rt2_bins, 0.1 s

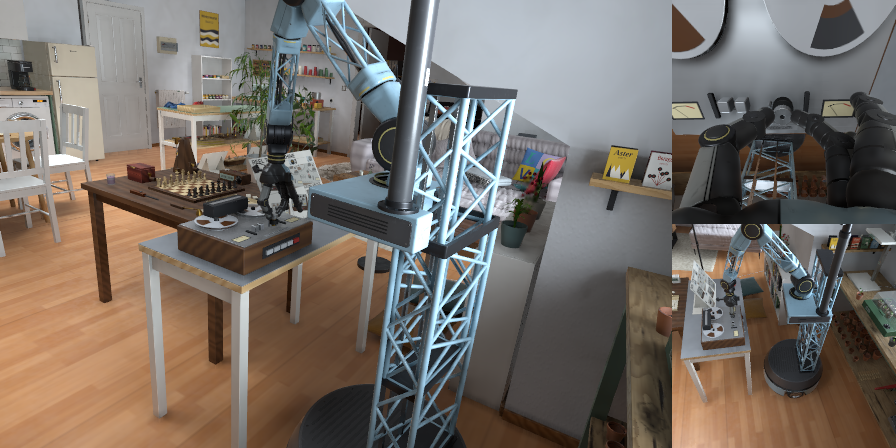R 560 -33 150, 0 0 -100, 5 -100 0, 20, tips 0 -25 176, 30 95 177, 0 19 178, -30 103 173. Base. Camera -507 1002 630, 57 -75 -33, -78 -63 8

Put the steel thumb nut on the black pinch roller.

0 128 128 128 127 128 85 246 128 128 128 128 128 128 128 128 128 128 128 128 128 128 128
